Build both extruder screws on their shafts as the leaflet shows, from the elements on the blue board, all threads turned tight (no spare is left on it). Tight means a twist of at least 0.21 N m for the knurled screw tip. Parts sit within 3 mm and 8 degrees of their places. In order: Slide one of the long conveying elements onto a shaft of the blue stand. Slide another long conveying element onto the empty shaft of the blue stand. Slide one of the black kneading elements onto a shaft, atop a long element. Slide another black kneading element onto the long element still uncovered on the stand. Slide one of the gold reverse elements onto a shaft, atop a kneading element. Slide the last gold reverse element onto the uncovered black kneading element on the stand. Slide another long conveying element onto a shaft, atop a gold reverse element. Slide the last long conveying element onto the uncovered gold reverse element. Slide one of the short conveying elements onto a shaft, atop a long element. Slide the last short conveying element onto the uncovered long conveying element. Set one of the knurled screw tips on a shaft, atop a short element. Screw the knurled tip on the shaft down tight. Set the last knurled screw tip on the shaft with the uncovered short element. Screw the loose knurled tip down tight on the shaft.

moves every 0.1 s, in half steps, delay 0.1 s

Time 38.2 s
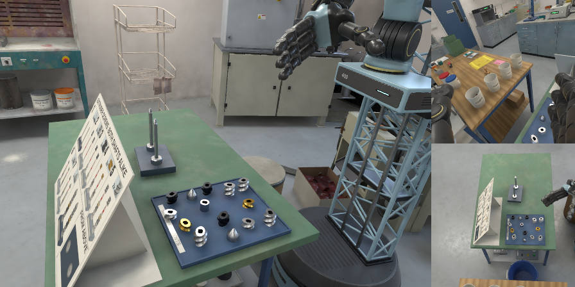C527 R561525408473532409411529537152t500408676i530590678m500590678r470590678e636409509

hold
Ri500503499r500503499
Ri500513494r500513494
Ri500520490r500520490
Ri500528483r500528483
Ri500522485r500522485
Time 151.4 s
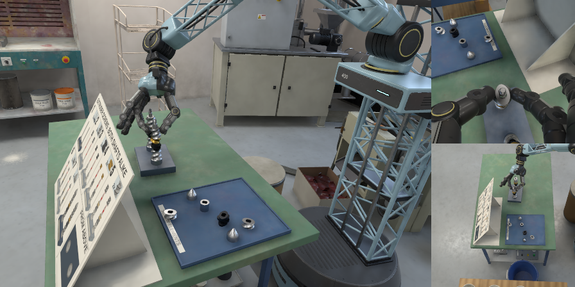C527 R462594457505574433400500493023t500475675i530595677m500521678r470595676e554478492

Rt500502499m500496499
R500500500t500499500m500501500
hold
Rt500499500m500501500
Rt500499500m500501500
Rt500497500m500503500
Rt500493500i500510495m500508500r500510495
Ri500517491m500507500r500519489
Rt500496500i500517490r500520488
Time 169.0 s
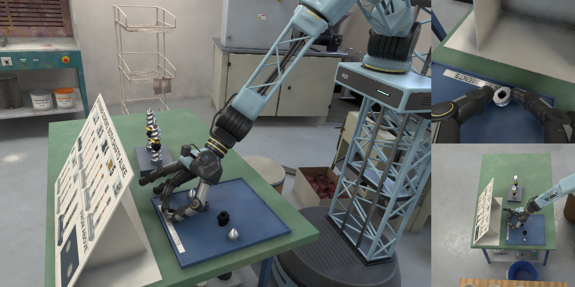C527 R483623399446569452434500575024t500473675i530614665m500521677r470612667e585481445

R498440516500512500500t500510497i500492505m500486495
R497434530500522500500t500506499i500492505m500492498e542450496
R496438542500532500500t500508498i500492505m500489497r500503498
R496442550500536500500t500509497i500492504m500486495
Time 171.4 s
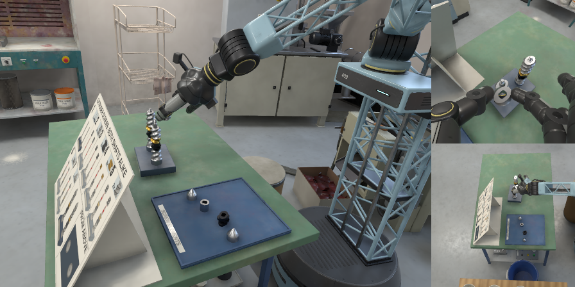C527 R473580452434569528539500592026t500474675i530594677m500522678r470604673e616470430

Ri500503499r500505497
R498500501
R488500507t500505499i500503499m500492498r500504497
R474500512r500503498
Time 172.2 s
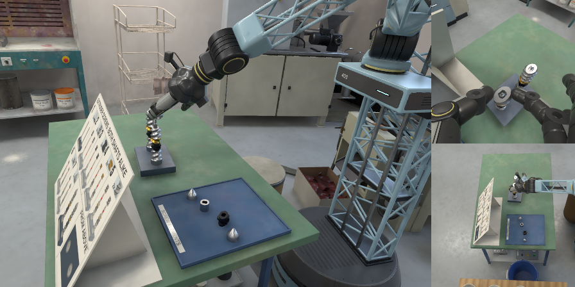C527 R466580454434569528539500592026t500473676i530600674m500522679r470609669e611471432

R493508504i500505498r500498501
R498510501i500505498r500498501
R500512500i500503498
R500512500t500503499i500502498r500499500
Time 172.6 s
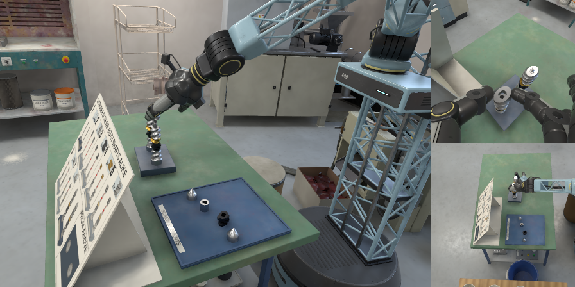C527 R464582455434570528539500592026t500473676i530606671m500523679r470608669e609472432

R500514500
R500516502i500502499
R500516502
R500516500
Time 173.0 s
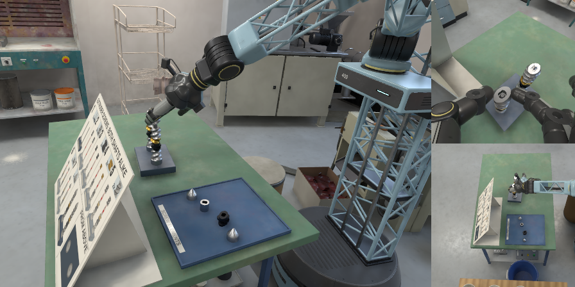C527 R464585455434569528539500592026t500473676i530608669m500522679r470607670e608474432

R500516500t500504499i500499501
R500518500r500499501
R500516500i500498501
R500512500
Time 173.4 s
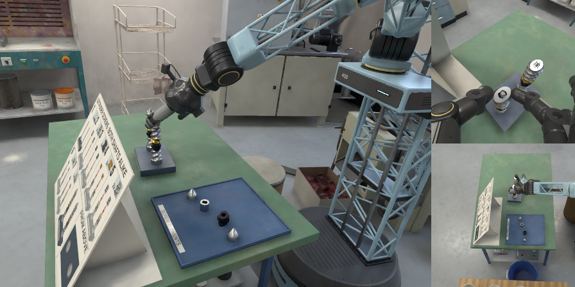C527 R464588455434570528539500592026t500473676i530607670m500522679r470607670e607477431

hold
Rt500503499m500495499
Rt500501500m500498500
Rt500499500m500501500
R500500502
Rt500499500m500501500
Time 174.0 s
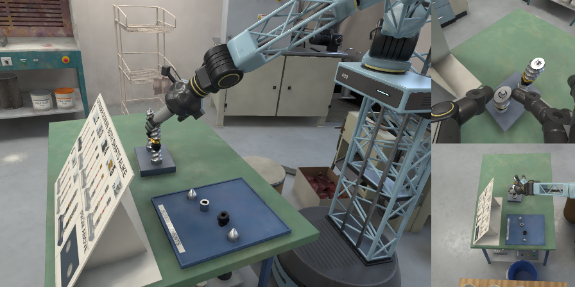C527 R464589455434569528539500592028t500472676i530606671m500524679r470606670e607478430

Rt500498500
Rt500496500m500503500
Rt500493500i500506496m500508500r500506496
Rt500495500i500512492m500507500r500512492
Rt500498500i500513491r500514490
Ri500511492m500501499r500511491
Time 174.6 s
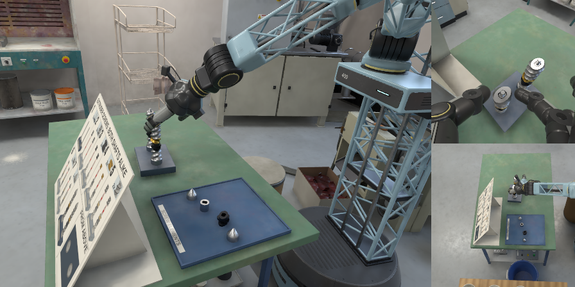C527 R464589455434569528539500592040t500467676i530611667m500530679r470612667e607478430

Ri500508494r500507494
Ri500505495
Ri500503497r500503498
hold
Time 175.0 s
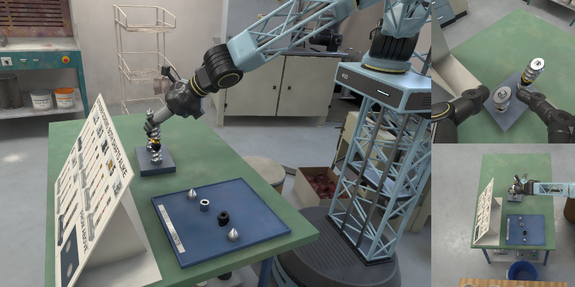C527 R464589455434569528539500592041t500466676i530624658m500531678r470623658e607478430

hold
Ri500503497
Ri500503497
Ri500503497
Ri500503497
Ri500503497
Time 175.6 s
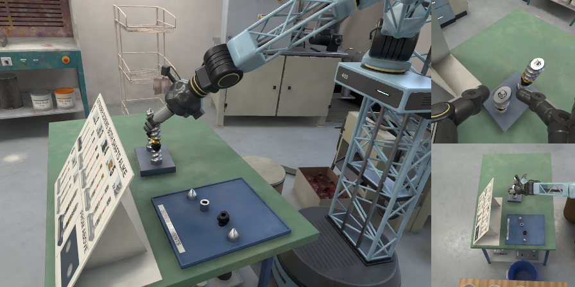C527 R464589455434569528539500592041t500466676i530618663m500531678r470625657e607478430

Ri500503497
Rt500497501i500503497m500503501
Rt500483505i500503497m500517504
Rt500461505i500507494m500538505
Rt500448500i500509493m500546501
Rt500456495m500542496
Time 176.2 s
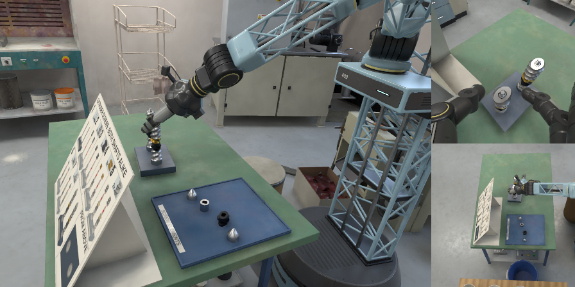C527 R464589455434569528539500592073t500452681i530615665m500548682r470625657e607478430

Rt500475495i500505496m500526495
Rt500487495i500503497
Rt500493497
Rt500495498i500502498
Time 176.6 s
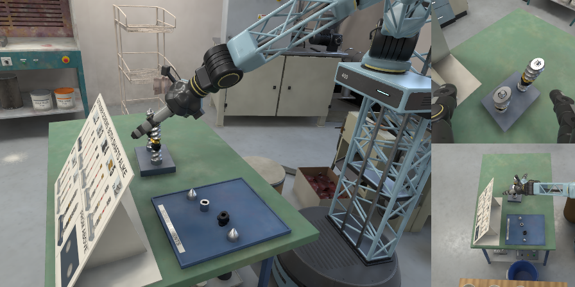C527 R464589455434569528539500592152t500411677i530623658m500589679r470625657e607478430

R507496498t500501499m500497499
R521492491t500507500i500503497m500493499
R535490482498496500500t500510500m500491499
R543492473497486495500t500511500m500491500
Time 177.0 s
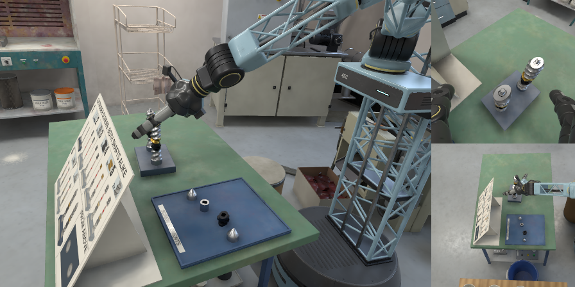C527 R466588454434570528539500592152t500411676i530622659m500586678r470625657e608477430

R544498472498476491500t500510500m500490500
R540502471497470487500t500508500m500490500
R537508466497468485500t500507500m500489500
R532508462496466485500t500506500m500489500
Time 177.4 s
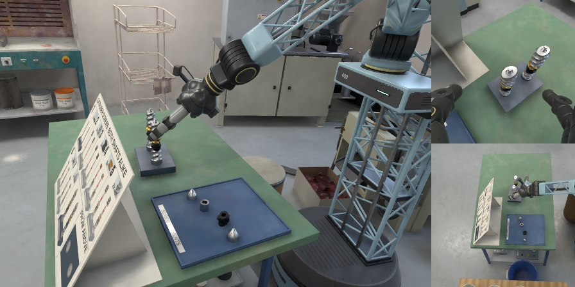C527 R475588448434573518526500597128t500423676i530621661m500574678r470625657e611466435

R532510462496464485500t500506499m500489500
R530508462497464485500t500507499m500488500
R530512460497464485500t500508499m500488500
R531512456498464483500t500508500m500488500
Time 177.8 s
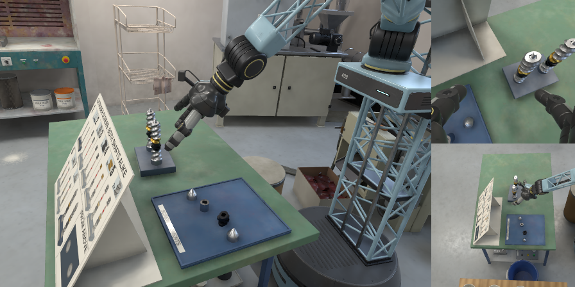C527 R481590441439579502502499600107t500430676i530621661m500560678r470625657e604453449

R528514460500464484500t500509500m500489498
R528512460500464484500t500509500m500489492
R529514458502464484500t500509500m500489488
R527512457502464484500t500509500m500489485
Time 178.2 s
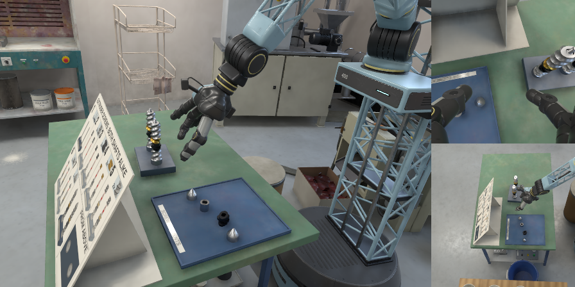C527 R488593432448585489477499597083t500439676i530621661m500545675r470625657e595447464

R527512457502464484500t500509500m500490489e439498584
R526512459504464484500t500510496m500496494e438506580
R526514459504464484500t500511491m500497498
R527514457505464487500t500512486m500497499
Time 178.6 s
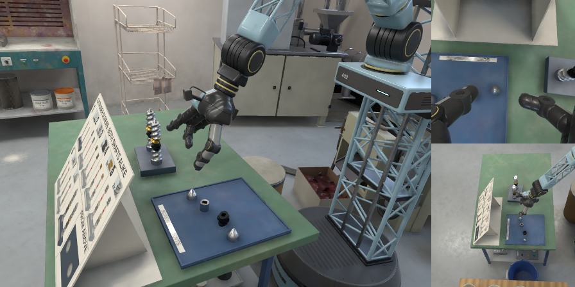C527 R494595423460590481454499589060t500449675i530621661m500533660r470625657e585446478

R527514457505464487500t500511485m500497500
R527514455507464487500t500510490
R527514457507464487500t500504500i500503497m500495498r500499501
R527514457509464488500t500495504i500504496m500500501r500500499
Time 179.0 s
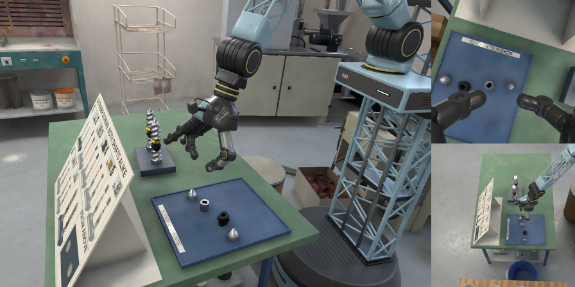C527 R499598414473594477433499575042t500465659i530621661m500530660r470625657e576450486

R527514457509466490500t500497499m500501500
R527514455511466490500t500501497m500502501r500501499
R530514454511466490500t500504497
R528514453511464490500t500501500
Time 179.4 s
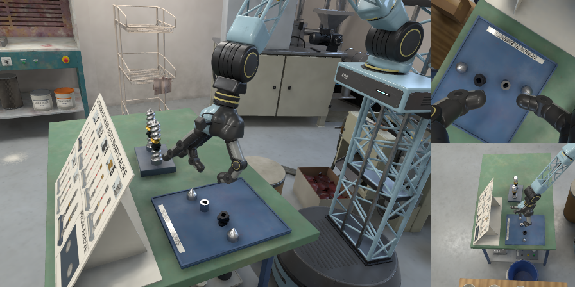C527 R505601405485597479417499556043t500464659i530620661m500530660r470621661e570457486

R527516455512464493500t500503499i500503498m500492497r500501499e479542483
R529516456512466495500t500502500i500505496m500501500r500503497e483542475
R530516454514466495500
R527516455514466495500
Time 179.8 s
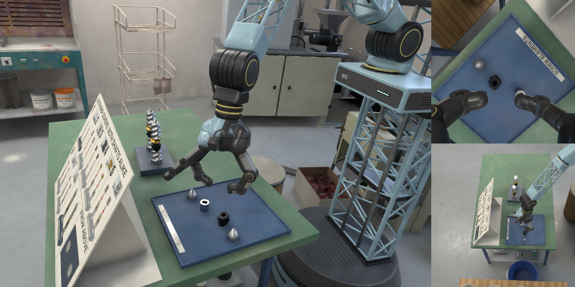C527 R512604396495599485406500534036t500466658i530622659m500526659r470621660e566465482

R527520455513466497500m500502501r500504496
R529522458513466499500
R525522463513468499500
R520524470511472498500r500503497
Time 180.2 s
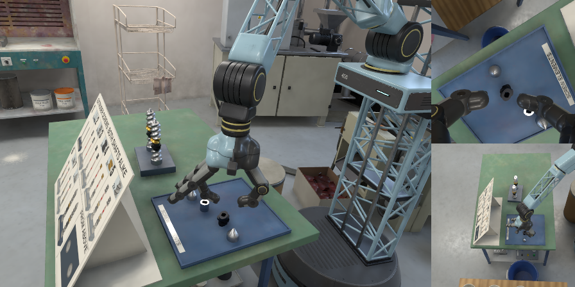C527 R517608387499600494401500510040t500467658i530623658m500530660r470621660e565473474

R513526479508480500500
R509528488
R506520493r500503497
R502512499
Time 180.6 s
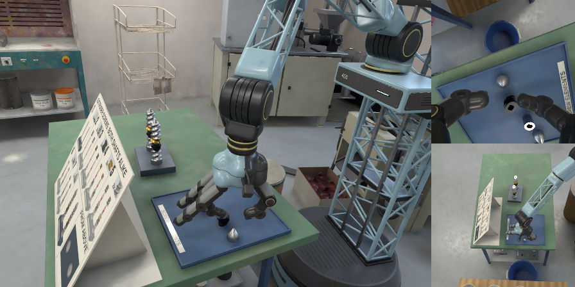C527 R521613383500600500400500495040t500467658i530623658m500530660r470621661e566480467

hold
Rr500503497
hold
R500502502r500503497
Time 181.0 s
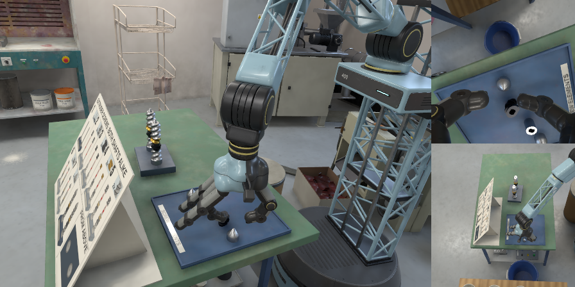C527 R521615382500600500400500496040t500467658i530623658m500530660r470619662e566481466

R499514504r500503497
R499530504r500506494
R497544503
R498548501e489532493
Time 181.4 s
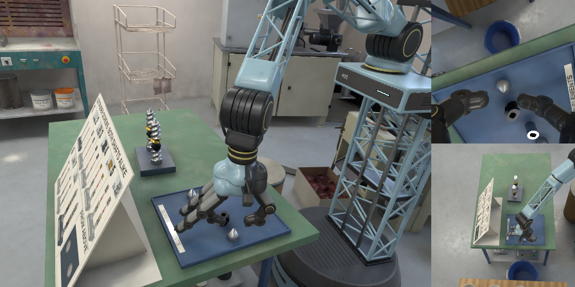C527 R521619383500600500400500496040t500467658i530623658m500530660r470618663e565482466

R500544502e489530495
R500536500e493524494
R500528500e497516497
R502520500
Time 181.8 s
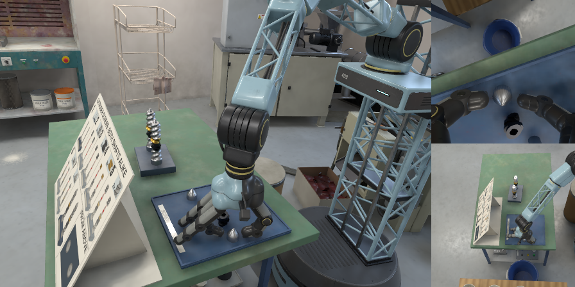C527 R521628383500600500400500496040t500467658i530623658m500530660r470619662e564488465

R500510500r500506495
Rr500506494
Rr500506494
hold
